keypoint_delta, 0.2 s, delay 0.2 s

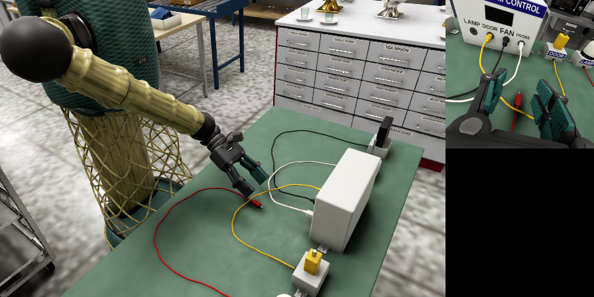R 55 647 680, 65 52 -56, -66 1 -75, 54. Camera 1583, -3 60 80, 100 6 0

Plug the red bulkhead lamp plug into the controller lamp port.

R490510499499501499498501500
